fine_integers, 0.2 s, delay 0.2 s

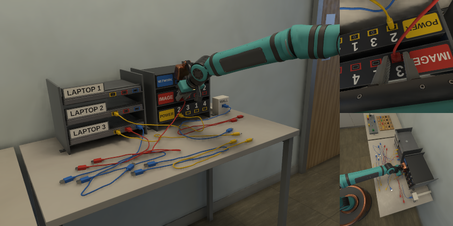R 831 248 146, 74 11 -66, -15 99 0, 28. Camera -329 789 471, 88 -37 -30, -40 -92 -5
83098,24792,14560,-1701,22918,733,2785

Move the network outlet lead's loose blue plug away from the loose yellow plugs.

81763,24521,15632,-1301,22862,548,2785
